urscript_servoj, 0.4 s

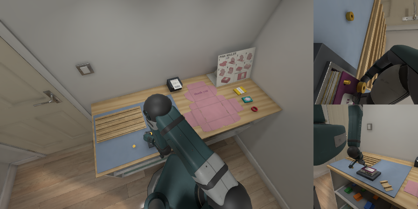R joints -65 68 129 -69 -54, 259 377 70, 61 16 -77, -25 97 0, 10, tips 14 30 124, 15 65 125, 7 43 74. Torso joints 837. Base. Head 26 57. Camera 2 204 955, 48 24 -84, 44 -90 0
servoj([-1.1273, 1.1906, 2.2441, -1.1956, -0.9379])
rq_move(230)
set_thumb([0.014, 0.030, 0.124])
set_index([0.015, 0.065, 0.125])
set_middle([0.007, 0.043, 0.074])
set_torso([0.837])
set_base([0.000, 0.000, 0.0000])
set_head([0.4562, 1.0006])

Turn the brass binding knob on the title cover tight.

servoj([-1.0875, 1.0834, 2.2086, -0.8746, -0.5034])
rq_move(255)
set_thumb([0.017, 0.045, 0.120])
set_index([0.018, 0.051, 0.122])
set_middle([0.006, 0.043, 0.069])
set_base([0.000, 0.000, 0.0003])
set_head([0.4542, 1.0004])
